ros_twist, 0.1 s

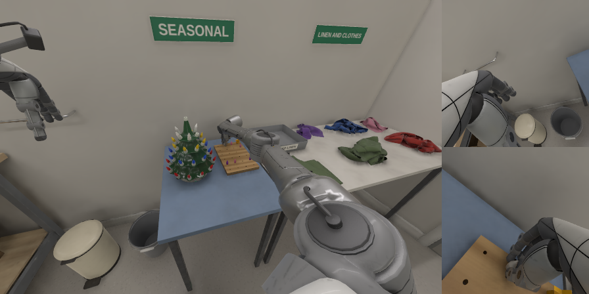R 814 -619 37, 0 0 -100, 94 -34 0, 5, tips 17 41 133, 26 64 135, 7 59 134, -11 44 68. L 629 72 443, 0 0 -100, -100 0 0, 104, tips 9 10 133, 25 -112 135, 6 -113 135, -11 -113 131. Base. Head -37 33. Camera 128 -56 590, 66 -51 -55, -61 -80 0

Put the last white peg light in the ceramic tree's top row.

right_twist: {linear: {x: -0.001, y: 0.001, z: 0.081}, angular: {x: 0.00, y: 0.00, z: 0.00}}
right_gripper: {position: 0.000}
right_thumb: {thumb_x: 0.000, thumb_y: 0.011, thumb_z: 0.000}
right_index: {index_x: 0.000, index_y: 0.000, index_z: 0.000}
right_middle: {middle_x: 0.000, middle_y: 0.000, middle_z: 0.000}
right_ring: {ring_x: 0.000, ring_y: 0.000, ring_z: -0.010}
left_twist: {linear: {x: 0.000, y: 0.000, z: 0.000}, angular: {x: 0.00, y: 0.00, z: 0.00}}
left_gripper: {position: 0.104}
left_thumb: {thumb_x: 0.000, thumb_y: 0.000, thumb_z: 0.000}
left_index: {index_x: 0.000, index_y: 0.000, index_z: 0.000}
left_middle: {middle_x: 0.000, middle_y: 0.000, middle_z: 0.000}
left_ring: {ring_x: 0.000, ring_y: 0.000, ring_z: 0.000}
cmd_vel: {linear: {x: 0.000, y: 0.000}, angular: {z: 0.00}}
head: {pan: 0.00, tilt: 0.00}
